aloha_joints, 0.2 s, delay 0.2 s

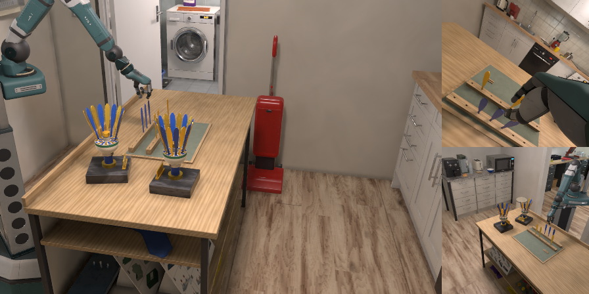R joints 37 30 118 -5 16, 506 -307 202, 12 12 -99, 64 -76 -2, 9, tips 15 30 125, 15 64 125, 6 43 74. Torso joints 730. Base. Camera -400 -1989 882, 57 69 -45, 78 -62 3
[0.647, 0.529, 2.055, -0.091, 0.281, 0.09, 0.015, 0.030, 0.125, 0.015, 0.064, 0.125, 0.006, 0.043, 0.074, 0.730, 0.000, 0.000, 0.000]

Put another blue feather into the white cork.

[0.631, 0.581, 2.042, -0.137, 0.258, 0.09, 0.016, 0.030, 0.125, 0.015, 0.064, 0.125, 0.006, 0.043, 0.074, 0.730, 0.000, 0.000, 0.000]
